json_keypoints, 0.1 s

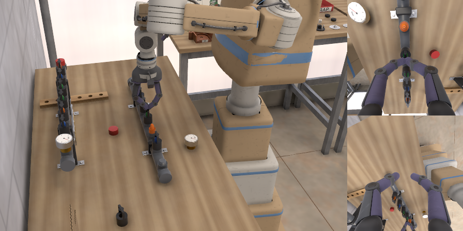R 290 -270 182, 0 0 -100, -97 25 0, 24, tips 0 -21 146, 0 20 147. L 355 111 109, 0 0 -100, 99 13 0, 0, tips 0 7 145, 0 -5 144. Base. Camera 409 1249 840, -10 -82 -56, -99 12 1
{"right": {"points": [290.2, -270.3, 301.6, 311.2, -275.4, 181.5, 268.3, -264.5, 181.7], "thumb": [0.0, -20.7, 146.0], "index": [0.0, 20.2, 146.6]}, "left": {"points": [354.8, 111.2, 229.2, 365.2, 112.1, 109.2, 345.3, 109.5, 109.1], "thumb": [0.0, 6.6, 145.1], "index": [0.0, -5.1, 144.3]}, "base": [0.0, 0.0, 0.000]}

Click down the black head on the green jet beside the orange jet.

{"right": {"points": [290.6, -270.0, 301.7, 311.5, -275.0, 181.6, 268.5, -264.1, 181.8], "thumb": [0.0, -21.3, 146.3], "index": [0.0, 19.9, 146.9]}, "left": {"points": [354.1, 111.5, 217.2, 363.9, 112.4, 97.2, 344.1, 109.9, 97.3], "thumb": [0.0, -2.3, 142.3], "index": [0.0, 4.9, 141.3]}}
